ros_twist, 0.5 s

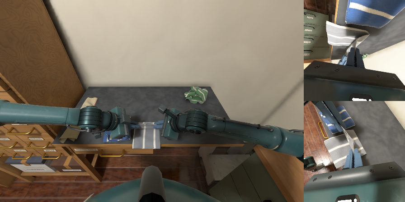R 446 -21 931, 45 55 -70, 89 -27 35, 4. L 444 72 934, 40 -57 -72, 92 25 32, 3. Base. Head 0 42. Camera 113 0 1379, 74 0 -67, 0 -100 0

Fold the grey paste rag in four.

right_twist: {linear: {x: -0.042, y: 0.000, z: -0.028}, angular: {x: -0.01, y: -0.13, z: -0.09}}
right_gripper: {position: 0.005}
left_twist: {linear: {x: -0.041, y: -0.002, z: -0.028}, angular: {x: 0.01, y: -0.11, z: 0.08}}
left_gripper: {position: 0.004}
cmd_vel: {linear: {x: 0.000, y: 0.000}, angular: {z: 0.000}}
head: {pan: 0.00, tilt: 0.00}
